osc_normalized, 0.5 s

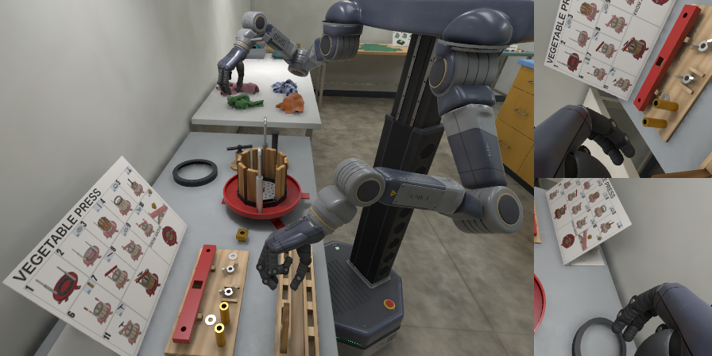R 397 -379 361, 0 0 -100, 97 26 0, 27, tips 15 26 125, 24 68 126, 6 68 125, -10 41 66, -21 39 60. L 564 304 197, 25 37 -90, -79 61 3, 23, tips 14 -28 124, 24 -65 125, 6 -66 126, -10 -40 66, -21 -39 59. Base. Camera 755 598 666, -38 -74 -55, -89 45 1

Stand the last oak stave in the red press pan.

[0.000, 0.000, 0.000, 0.000, 0.000, 0.000, 0.43, 0.000, 0.000, 0.000, 0.000, 0.000, 0.000, 0.000, 0.000, 0.000, 0.000, 0.000, 0.000, 0.000, 0.000, 0.000, 0.034, 0.162, -0.123, 0.001, -0.051, 0.156, 0.51, 0.000, 0.000, 0.000, 0.000, 0.000, 0.000, 0.000, 0.000, 0.000, 0.000, 0.000, 0.000, 0.000, 0.000, 0.000, 0.000, 0.000, 0.000]
